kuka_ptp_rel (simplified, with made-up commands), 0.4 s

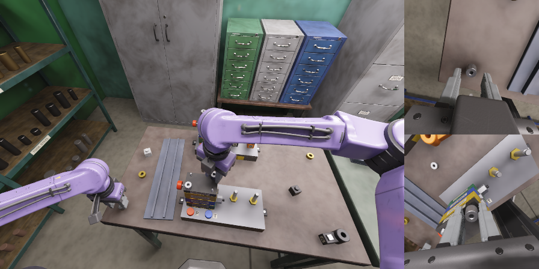R joints 102 25 86 113 -47 -105 -28, 386 -10 201, 0 0 -100, -53 -84 0, 26. L joints 117 93 39 136 -82 -89 75, 327 326 47, 0 0 -100, 5 -100 0, 37. Torso joints 795. Base. Camera 129 6 670, 67 5 -74, 8 -100 0

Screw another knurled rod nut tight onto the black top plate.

R: PTP_REL {A1 -9.01, A2 -0.36, A3 8.19, A4 -0.05, A5 -0.39, A6 -10.45, A7 -40.89}
